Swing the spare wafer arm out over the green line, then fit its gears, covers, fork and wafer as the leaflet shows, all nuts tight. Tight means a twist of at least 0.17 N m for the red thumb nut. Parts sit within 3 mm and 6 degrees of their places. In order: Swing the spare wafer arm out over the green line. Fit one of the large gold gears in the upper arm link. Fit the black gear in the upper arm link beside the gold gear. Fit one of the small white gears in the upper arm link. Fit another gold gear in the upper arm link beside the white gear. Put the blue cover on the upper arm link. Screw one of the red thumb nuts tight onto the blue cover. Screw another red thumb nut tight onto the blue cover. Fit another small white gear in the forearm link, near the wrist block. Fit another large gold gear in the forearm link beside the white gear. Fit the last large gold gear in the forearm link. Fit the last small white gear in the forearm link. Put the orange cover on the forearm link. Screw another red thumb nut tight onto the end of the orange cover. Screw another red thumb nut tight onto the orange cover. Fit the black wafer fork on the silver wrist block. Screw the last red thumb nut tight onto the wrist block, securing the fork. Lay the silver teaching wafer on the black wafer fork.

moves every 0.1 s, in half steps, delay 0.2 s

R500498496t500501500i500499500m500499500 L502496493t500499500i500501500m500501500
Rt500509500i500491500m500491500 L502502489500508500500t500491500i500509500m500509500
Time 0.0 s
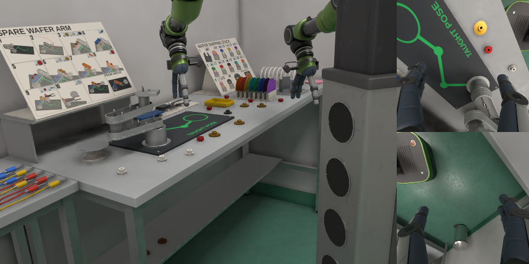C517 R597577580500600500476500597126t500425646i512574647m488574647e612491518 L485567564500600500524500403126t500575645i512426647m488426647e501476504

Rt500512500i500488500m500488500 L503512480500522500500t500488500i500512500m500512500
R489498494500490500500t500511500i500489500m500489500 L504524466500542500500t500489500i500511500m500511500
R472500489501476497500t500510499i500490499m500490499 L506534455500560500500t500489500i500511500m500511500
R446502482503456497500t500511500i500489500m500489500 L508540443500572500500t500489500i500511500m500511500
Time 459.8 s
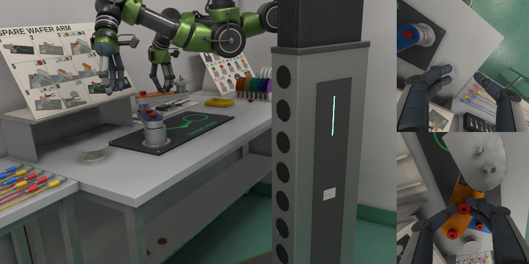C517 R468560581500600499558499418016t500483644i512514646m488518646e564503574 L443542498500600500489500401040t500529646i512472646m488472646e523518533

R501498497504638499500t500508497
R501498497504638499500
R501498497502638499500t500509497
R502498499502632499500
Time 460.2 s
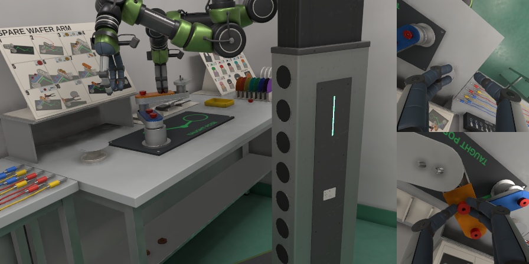C517 R468560580500600499486499401015t500482644i512513646m488516646e551492571 L443542498500600500489500401040t500529646i512472646m488472646e523518533

R503496501501598497500
hold
hold
hold
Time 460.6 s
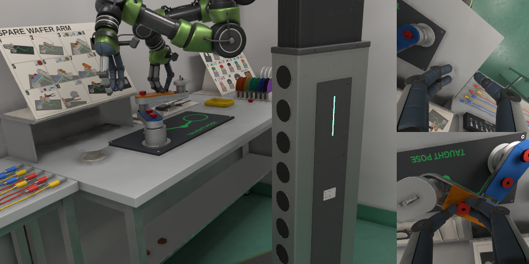C517 R468560580500600500434500425015t500482644i512513646m488516646e539479572 L443542497500600500489500401040t500529646i512472646m488472646e523518533

hold
hold
R501498502500496500500t500506498i500495498m500496498
R501498502498486501500t500502499i500498499m500498499
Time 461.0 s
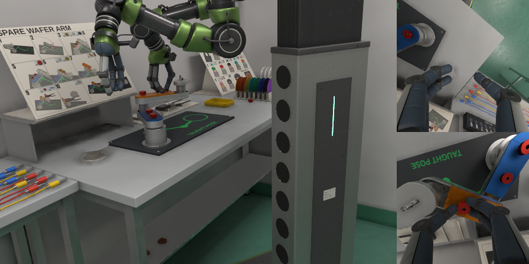C517 R468560580501600500432501427015t500483644i512514646m488517646e538478572 L443542497500600500489500401040t500529646i512472646m488472646e523518533

R499498503498452501500t500499500i500501500m500501500
R499498503499414503500t500498500i500502500m500502500
R499498503499386503500
R503498501501370502500m500501500
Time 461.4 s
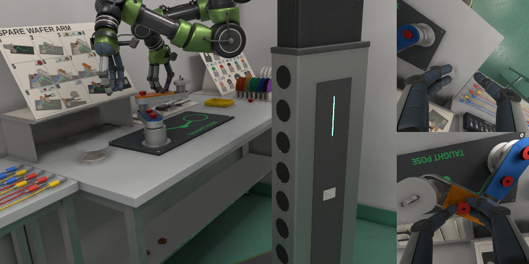C517 R468560580500600499447500415019t500481645i512516647m488518646e542483572 L443542497500600500489500401040t500529646i512472646m488472646e523518533

R504498500503366501500
R504498500503364501500i500498499
R503498501503366501500i500497499
R503498501503366501500
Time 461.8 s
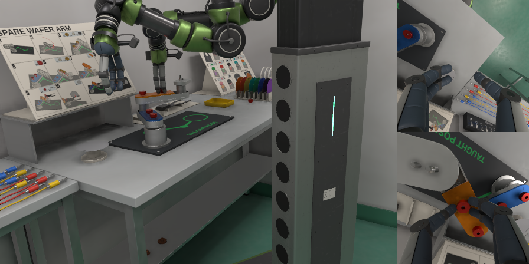C517 R467560580501600499516498401021t500480645i512518647m488519646e556497572 L443542498500600500489500401040t500529646i512472646m488472646e523518533

R503498501501366504500i500497499
R502498499501372504500
R501498502501406504500t500501500i500497499
R501498502501446504500t500502500
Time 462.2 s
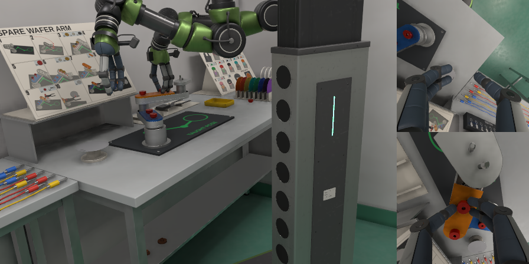C517 R467560580502600499578498437021t500480645i512517646m488519646e567505575 L443542498500600500489500401040t500529646i512472646m488472646e523518533

R500498500
Rt500501500
hold
Ri500496499
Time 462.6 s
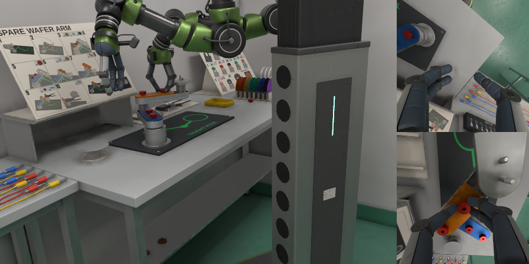C517 R467560580500600500590500457019t500482645i512517646m488519646e569506576 L443542498500600500489500401040t500529646i512472646m488472646e523518533

Rt500502501i500499500m500497501
Rt500503501m500496501
Rt500503501i500500499m500499500
Rt500501499i500497499m500498499
Rt500505497i500493498m500495497
Rt500509496i500490497m500491497
R504498499500506500500
R504498499500540500500
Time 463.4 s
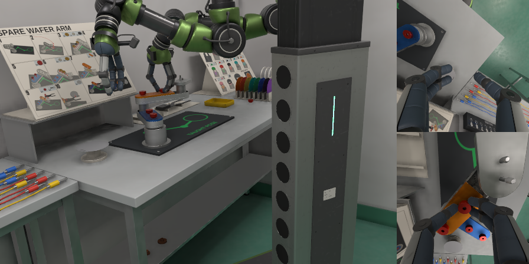C517 R467560580500600500590500457017t500484645i512517646m488518646e569506576 L443542498500600500489500401040t500529646i512472646m488472646e523518533

R506498500499582498500
R506498500500614500500
R506498498500630500500
R506498498502636499500
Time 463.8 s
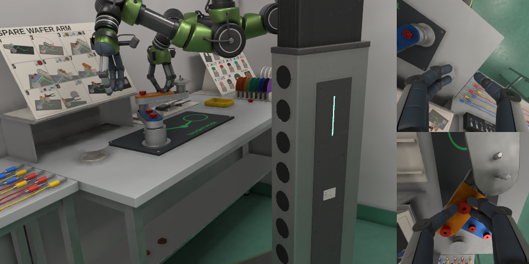C517 R467560580501600499577499436016t500483645i512516646m488517646e566504574 L443542498500600500489500401040t500529646i512472646m488472646e523518533

R506498498502638499500
R506498498502638499500
R506496498502638499500
R506496498501638497500
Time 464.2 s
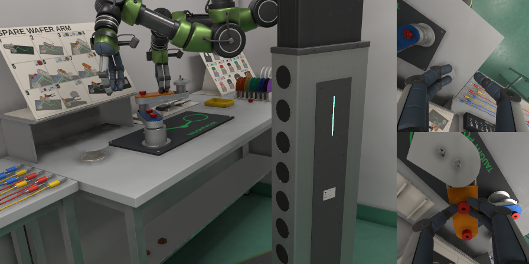C517 R468560580500600498514498401016t500483645i512515646m488516646e555496572 L443542498500600500489500401040t500529646i512472646m488472646e523518533

R506496498501632497500
R506496498501596497500
R506496500501556497500
hold
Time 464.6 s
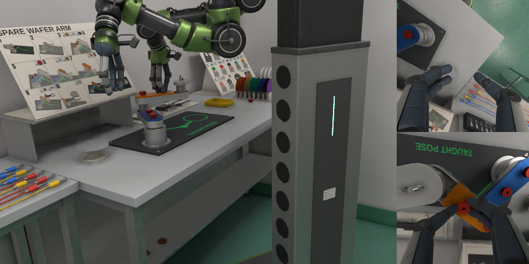C517 R468560580499600499445499417016t500483645i512515646m488516646e542482572 L443542498500600500489500401040t500529646i512472646m488472646e523518533

hold
hold
hold
R502496499500496500500t500507497i500495498m500495498
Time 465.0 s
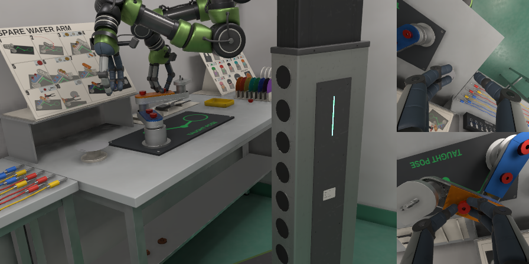C517 R468560580500600500432500427016t500483645i512515646m488517646e539479573 L442542497500600500489500401040t500529646i512472646m488472646e523518533

R500496500500486500500t500502499i500498499m500498499
R500498500500452500500t500499500i500501500m500501500
R500498500501414502500t500498500i500502500m500502500
R500498500501386502500t500498500
